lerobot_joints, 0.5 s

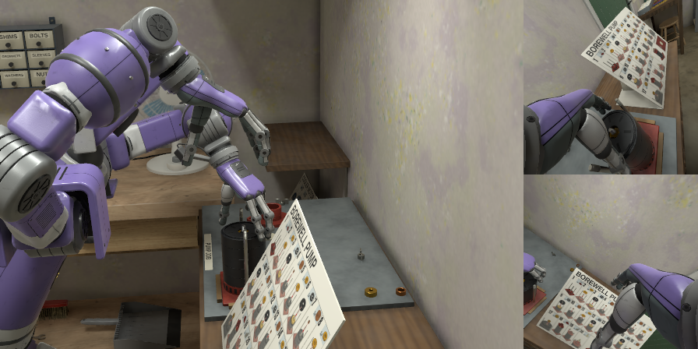R joints 35 121 51 115 117 -88 46, 379 -243 393, 0 0 -100, 100 0 0, 96, tips 15 -12 123, 21 106 124, 4 106 125, -13 107 122. L joints 131 43 -79 132 78 -72 47, 419 16 156, 0 1 -100, -69 72 1, 96, tips 15 12 123, 24 -106 124, 6 -106 125, -10 -40 66. Torso joints 305. Base. Camera 344 -1233 707, 9 94 -33, 99 -10 -3
{"right_j1.pos": 35.1, "right_j2.pos": 121.3, "right_j3.pos": 50.7, "right_j4.pos": 114.5, "right_j5.pos": 116.6, "right_j6.pos": -88.4, "right_j7.pos": 46.2, "right_grip.pos": 100, "right_thumb_x.pos": 14.9, "right_thumb_y.pos": -12.0, "right_thumb_z.pos": 123.1, "right_index_x.pos": 21.1, "right_index_y.pos": 105.6, "right_index_z.pos": 124.2, "right_middle_x.pos": 3.9, "right_middle_y.pos": 106.3, "right_middle_z.pos": 125.3, "right_ring_x.pos": -12.5, "right_ring_y.pos": 106.7, "right_ring_z.pos": 121.6, "left_j1.pos": 130.6, "left_j2.pos": 43.1, "left_j3.pos": -79.1, "left_j4.pos": 132.1, "left_j5.pos": 77.7, "left_j6.pos": -72.1, "left_j7.pos": 46.6, "left_grip.pos": 100, "left_thumb_x.pos": 14.8, "left_thumb_y.pos": 11.8, "left_thumb_z.pos": 123.1, "left_index_x.pos": 24.2, "left_index_y.pos": -105.7, "left_index_z.pos": 124.2, "left_middle_x.pos": 5.8, "left_middle_y.pos": -105.9, "left_middle_z.pos": 125.1, "left_ring_x.pos": -9.9, "left_ring_y.pos": -40.0, "left_ring_z.pos": 65.9, "t1.pos": 305.2, "forward.pos": 0.0, "left.pos": 0.0, "turn_left.pos": 0.0}

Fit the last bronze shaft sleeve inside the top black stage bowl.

{"right_j1.pos": 35.1, "right_j2.pos": 121.3, "right_j3.pos": 50.6, "right_j4.pos": 114.7, "right_j5.pos": 116.6, "right_j6.pos": -88.3, "right_j7.pos": 46.2, "right_grip.pos": 100, "right_thumb_x.pos": 14.9, "right_thumb_y.pos": -12.0, "right_thumb_z.pos": 123.1, "right_index_x.pos": 21.1, "right_index_y.pos": 105.6, "right_index_z.pos": 124.3, "right_middle_x.pos": 3.9, "right_middle_y.pos": 106.3, "right_middle_z.pos": 125.3, "right_ring_x.pos": -12.6, "right_ring_y.pos": 106.7, "right_ring_z.pos": 121.6, "left_j1.pos": 133.4, "left_j2.pos": 36.9, "left_j3.pos": -75.7, "left_j4.pos": 115.1, "left_j5.pos": 84.0, "left_j6.pos": -72.9, "left_j7.pos": 29.5, "left_grip.pos": 63, "left_thumb_x.pos": 15.1, "left_thumb_y.pos": -9.7, "left_thumb_z.pos": 124.4, "left_index_x.pos": 23.5, "left_index_y.pos": -79.8, "left_index_z.pos": 125.4, "left_middle_x.pos": 6.8, "left_middle_y.pos": -83.4, "left_middle_z.pos": 125.0, "left_ring_x.pos": -9.9, "left_ring_y.pos": -40.0, "left_ring_z.pos": 66.1, "t1.pos": 305.8, "forward.pos": 0.0, "left.pos": 0.1, "turn_left.pos": 0.0}
